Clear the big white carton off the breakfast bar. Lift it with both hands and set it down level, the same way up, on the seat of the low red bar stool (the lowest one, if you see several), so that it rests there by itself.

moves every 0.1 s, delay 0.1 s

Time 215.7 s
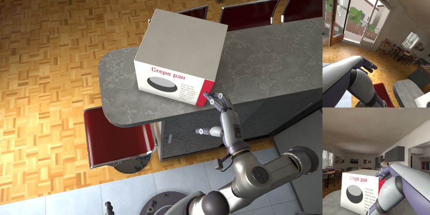C566 R535671317445562556522446581106t516488636i528615637m505616638r482616634 L477669246499548587599488508106t517512636i528385637m505384638r482384634

hold
Lt508496501i500496499m500499500
Lt540471501i501489495m500488499r500496499
Lt563438485i503473485m500473494r498484494
Lt556410463i504465475m500458482r497470485
Lt513403448i504469474m500460477r497470483
Lt482429458i502482482m500476483r497473480
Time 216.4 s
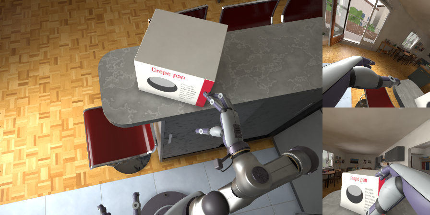C566 R535671317445562556522446581106t516488636i528615637m505616638r482616634 L477669246499548587599488508082t580457624i531360624m506358632r481368628

Lm500487488
Lt485488495r499490490
Lt493496499i500499499
Rt508504502i500504499m500501500
Rt541529501i502517492m500512499r500505499 Lt500500499
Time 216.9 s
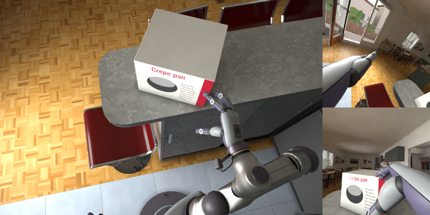C566 R535671317445562556522446581106t516488636i528615637m506616638r482616634 L477669246499548587599488508034t563387582i533342606m505331612r478340607

Rt563562486i503527485m500527494r498516494
Rt556590463i504538472m500542482r497530486 Lt500500499
Rt513597448i503527478m500540477r497530483 Lt499500500
Rt485569459m500524484r497528478
Ri500503496m500513488
